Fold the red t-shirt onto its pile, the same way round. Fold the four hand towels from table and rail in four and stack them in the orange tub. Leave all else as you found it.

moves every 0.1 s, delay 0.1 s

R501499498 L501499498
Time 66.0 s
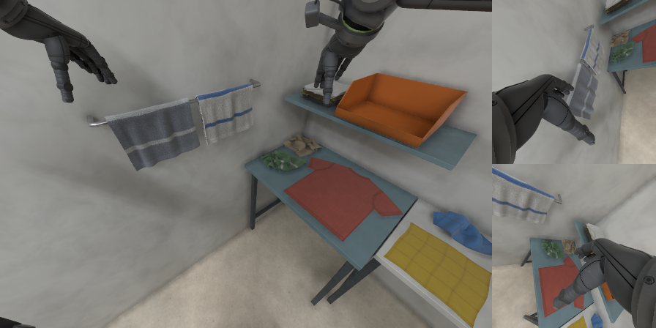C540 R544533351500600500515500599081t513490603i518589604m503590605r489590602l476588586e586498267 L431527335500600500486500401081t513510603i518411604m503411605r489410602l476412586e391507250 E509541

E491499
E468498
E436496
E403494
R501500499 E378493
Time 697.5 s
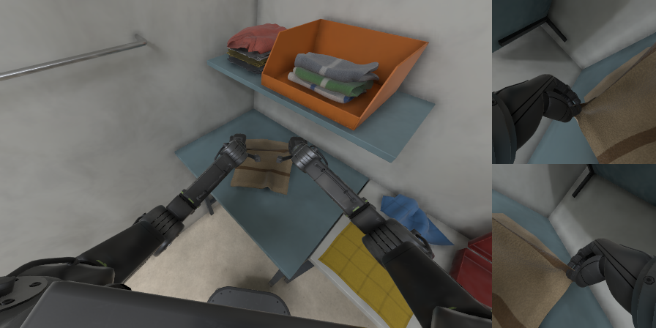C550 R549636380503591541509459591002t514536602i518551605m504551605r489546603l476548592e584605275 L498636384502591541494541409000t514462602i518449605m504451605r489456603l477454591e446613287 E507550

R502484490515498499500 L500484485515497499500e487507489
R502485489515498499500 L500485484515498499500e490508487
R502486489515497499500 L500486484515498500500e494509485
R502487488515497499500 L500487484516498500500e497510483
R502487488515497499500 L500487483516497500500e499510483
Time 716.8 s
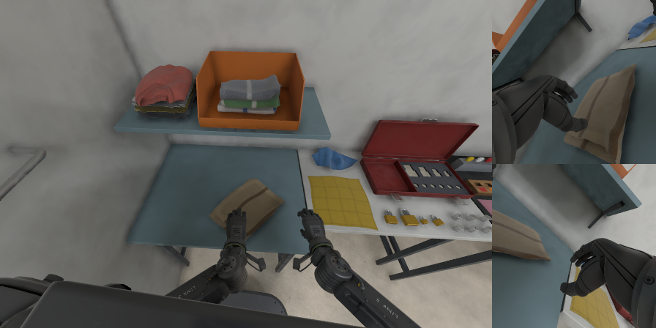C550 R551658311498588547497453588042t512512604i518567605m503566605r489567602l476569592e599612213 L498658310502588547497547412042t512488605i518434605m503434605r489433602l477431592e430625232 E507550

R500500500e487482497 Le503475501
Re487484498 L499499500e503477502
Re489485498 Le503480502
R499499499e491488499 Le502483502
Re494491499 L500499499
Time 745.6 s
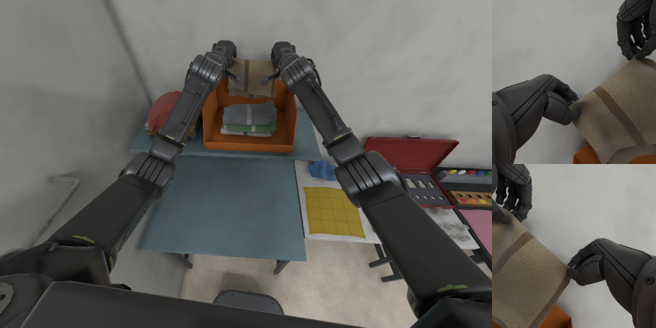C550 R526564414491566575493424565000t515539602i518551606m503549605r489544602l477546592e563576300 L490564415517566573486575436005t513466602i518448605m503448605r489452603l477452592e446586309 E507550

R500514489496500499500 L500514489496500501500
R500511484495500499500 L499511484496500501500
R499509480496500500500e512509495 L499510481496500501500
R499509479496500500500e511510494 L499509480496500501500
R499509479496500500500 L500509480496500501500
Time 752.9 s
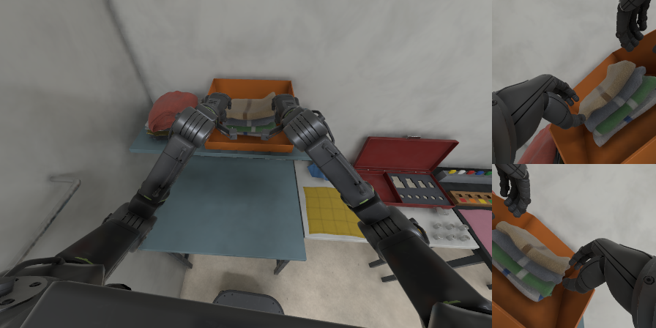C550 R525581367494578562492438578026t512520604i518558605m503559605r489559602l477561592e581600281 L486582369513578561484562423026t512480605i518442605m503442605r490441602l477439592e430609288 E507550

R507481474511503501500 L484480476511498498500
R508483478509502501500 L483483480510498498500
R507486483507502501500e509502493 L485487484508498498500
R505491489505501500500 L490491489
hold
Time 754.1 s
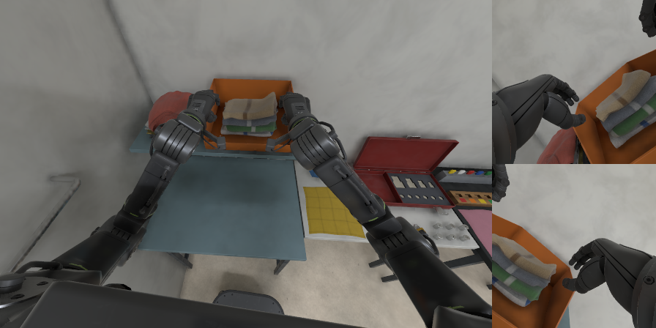C550 R528574359495569572495428569026t512520604i518558605m503559605r489559602l477561592e585602277 L480574362513569571488572432026t512480605i518442605m503442605r490441602l477439592e425611282 E507550

R503510485t500497500i500503500m500503500r500503500l500503500 L500510485500498500500i500497500m500497500l500497500
R505519474500502500500t500496500i500504500m500504500r500504500l500504500 L501519475500497500500t500504500i500495500m500496500r500496500l500496500
R507526467500502500500i500502500l500502500 L501526468500496500500t500502500i500498500m500498500r500498500l500498500
R508531465500503501500t500495500i500505500m500505500r500505500l500505500 L501532466500495501500t501506500i500495500m500495500r500495500l500495500e498518462
R509535467499503500500t500497500i500502500m500502500r500502500l500502500 L500535467500495501500t501503500i500498500m500498500r500498500l500498500e497517460
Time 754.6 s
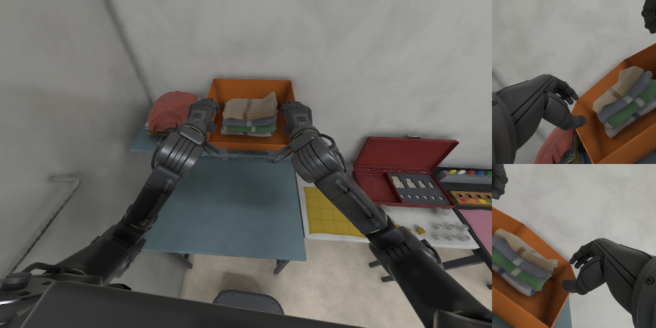C550 R529579353496569572496428569033t512517604i518562605m503562605r489563602l477564592e587606271 L480580355511569571490572431033t512483605i518438605m503438605r490438602l477436592e425615275 E507550

R510539472498503500500t500494500i500506500m500506500r500506500l500506500 L499539472498495501500t500507500i500494500m500494500r500494500l500494500e496514459
R511542476497502500500t501498500i500502500m500502500r500502500l500502500 L498542476497496500500t500502500i500498500m500498500r500498500l500498500e495512459
R511545478497502500500t501493500i500507500m500507500r500507500l501504500 L497544479497497500500t500507500i500493500m500493500r500493500l500493500
R512547480496502500500t500498500i500502500m500502500r500502500l500501500 L497546481496497500500t500502500i500498500m500498500r500498500l500498500
R512547481496502500500t500493500i500507500m500506500r500507500l500504500e513505464 L496547482496497501500t500507500i500493500m500493500r500493500l501496500
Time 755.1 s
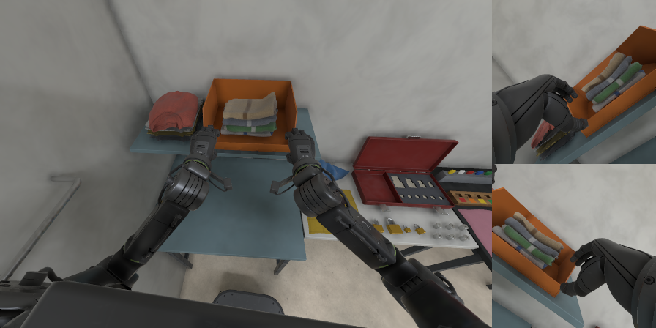C550 R534597341499571570499430571046t513510604i518569605m503569605r489570602l477570592e592614253 L479597344506571570494570429047t513490605i518431605m503431605r490431602l476428592e423622256 E507550

R512547482496502500500t500498500i500501500m500501500r500501500e512503467 L496548483496498501500t500502500i500498500m500498500r500498500
R512547483496502500500t500493500i500507500m500507500r500507500l500506498 L496547484496498501500t500507500i500493500m500493500r500493500l500494498
R511546484495502500500t500498500i500502500m500502500r500502500l500502499 L495546485495499500500t500502500i500498500m500498500r500498500l500497499
R510544484495502500500t500493500i500507500m500507500r500507500l500506498 L495544485495499500500t500507500i500493500m500493500r500493500l500494498
R509543485494503500500t500498500i500502500m500502500r500502500l500504499 L494544486494500500500t500503500i500498500m500498500r500498500l500498499
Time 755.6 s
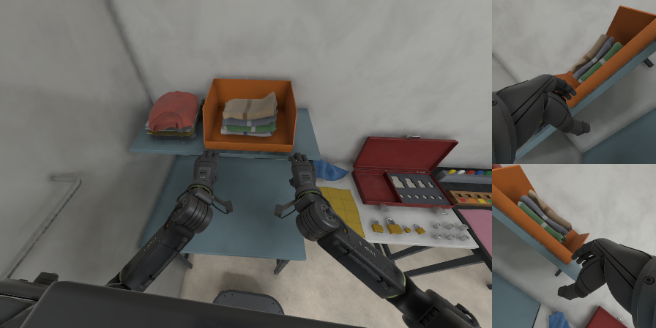C550 R539616335500575566501434575058t513504604i518575605m503575605r489576602l477574592e596615240 L477616338503575566496566425059t512496605i518425605m503425605r489425602l477423591e421623242 E507550

R508543485494503500500t500493500i500507500m500507500r500507500l499508497 L493543486494500500500t500508500i500493500m500493500r500492500l500494498e493497479
R508542487494503500500t500497500i500502500m500502500r500502500l500503499 L493541487494500500500t500503500i500497500m500497500r500497500l500498499e493496482
R506536489495503500500t500493500i499507500m500507500r500507500l500506497 L493536489495500501500t500507500i500494500m500493500r500493500l500495498e495497486
R505528491496502500500t500495500 L495528491496500501500l500496498e497497489
R503517494 L496517494
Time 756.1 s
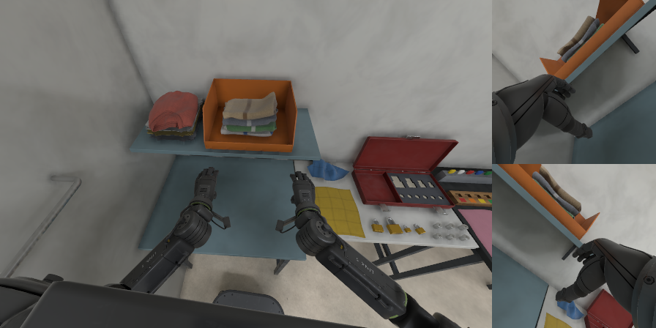C550 R542631330502580561504439579071t512497605i518582606m503581605r489582603l477581589e596616234 L475631334503580561496561421073t512503605i518418605m503418605r489418602l477418589e420622235 E507550

L498509496
L499503498
hold
hold
hold
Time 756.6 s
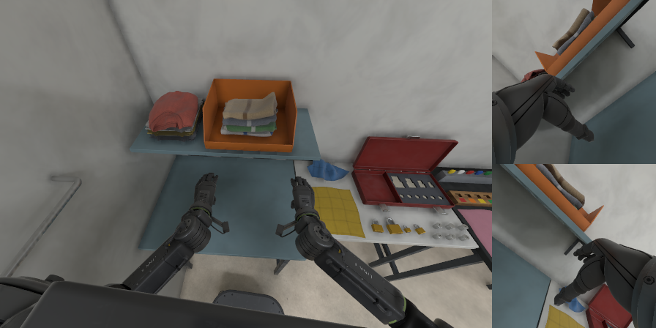C550 R543636329503581559505441581079t512493604i517585605m503585605r489586603l477583588e596616232 L474636333503581559495559419080t512507604i518415605m503415605r489414602l477416588e419621234 E507550

hold
hold
R499499499
hold
hold
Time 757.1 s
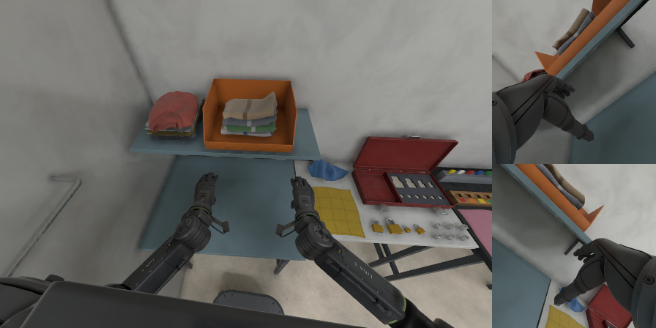C550 R542636329503581559505441581079t512493604i517585605m503585605r489586603l477583588e595616232 L474636333503581559495559419080t512507604i518415605m503415605r489414602l477416588e419621234 E507550

hold
hold
hold
hold
hold
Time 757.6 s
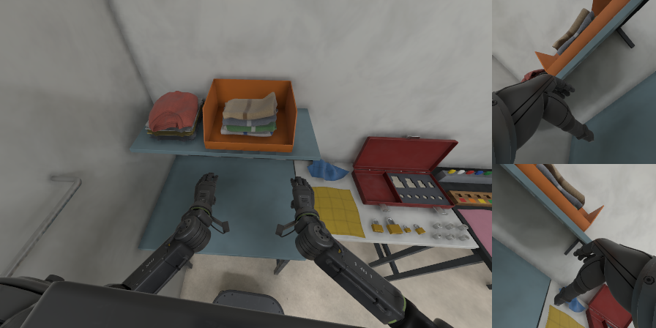C550 R542636329503581559505441581079t512493604i517585605m503585605r489586603l477583588e595616232 L474636333503581559495559419080t512507604i518415605m503415605r489414602l477416588e419621234 E507550

done
